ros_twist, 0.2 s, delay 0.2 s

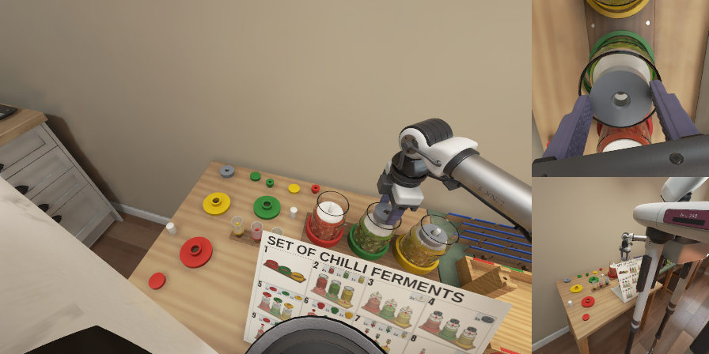R 694 -51 187, 3 -7 -100, -92 -39 0, 56. Base. Camera 239 41 672, 59 35 -73, 51 -86 0

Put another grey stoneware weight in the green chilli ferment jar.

twist: {linear: {x: 0.000, y: 0.000, z: -0.069}, angular: {x: 0.00, y: 0.01, z: 0.04}}
gripper: {position: 0.066}
cmd_vel: {linear: {x: 0.000, y: 0.000}, angular: {z: 0.00}}
